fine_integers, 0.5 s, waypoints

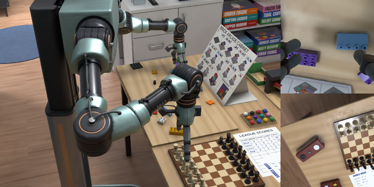R 350 -359 325, 0 0 -100, 0 100 0, 126, tips 0 -75 146, 12 74 147, -12 74 147. L 417 566 98, 0 -1 -100, -40 92 -1, 73, tips 0 46 145, 12 -44 147, -12 -44 146. Base. Camera 233 -1289 1107, -2 84 -54, 100 0 -3
34992,-35861,32549,2,-31392,-16,12610,0,-7489,14558,1151,7363,14674,-1152,7363,14674,41704,56618,9754,6352,-30755,138,7282,0,4590,14508,1151,-4404,14682,-1152,-4399,14638,0,0,0

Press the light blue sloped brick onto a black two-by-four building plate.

34976,-35856,32553,0,-31393,-27,12610,0,-7487,14560,1151,7360,14675,-1152,7360,14675,40384,61676,6710,6766,-30727,52,7320,0,4573,14590,1152,-4441,14683,-1151,-4436,14638,13,-1,-1
